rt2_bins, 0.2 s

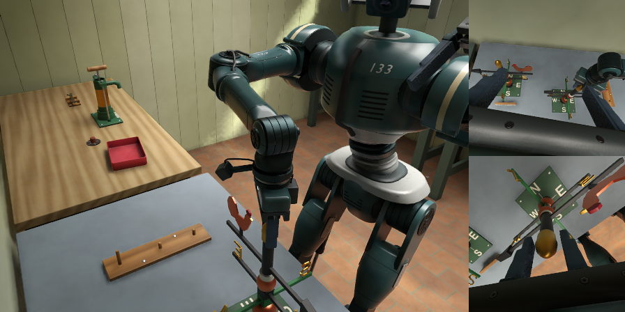R 462 107 282, 0 1 -100, -54 -84 0, 38. L 363 316 603, 76 -16 -63, -23 -97 -4, 110. Base. Camera 830 498 761, -51 -70 -50, -81 59 0

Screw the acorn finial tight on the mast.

0 128 128 128 129 127 201 167 128 128 128 128 128 128 0 128 128 128
